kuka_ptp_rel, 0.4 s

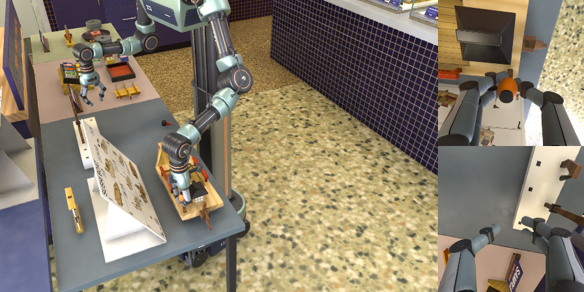R joints -9 8 109 8 -100 2, 365 -270 169, -1 0 -100, 100 2 -1, 35, tips 0 -27 145, 12 25 146, -12 25 146. L joints 1 35 74 36 -78 -110, 399 495 109, -1 1 -100, 19 98 1, 5, tips 0 11 142, 12 -12 144, -12 -10 143. Torso joints 928. Base. Camera 873 1303 1024, -50 -63 -59, -78 63 -2

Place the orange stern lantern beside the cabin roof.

R: PTP_REL {A1 0.12, A2 -0.10, A3 -0.11, A4 -0.11, A5 -0.04, A6 -0.05}
R: GRIP(35.2)
L: PTP_REL {A1 0.30, A2 -0.23, A3 -0.73, A4 -0.17, A5 0.30, A6 -0.38}
L: GRIP(0.0)
L: SET_thumb({thumb_x 0.0, thumb_y 7.2, thumb_z 4.3})
L: SET_index({index_x 0.0, index_y -5.7, index_z 2.9})
L: SET_middle({middle_x 0.0, middle_y -5.3, middle_z 3.5})
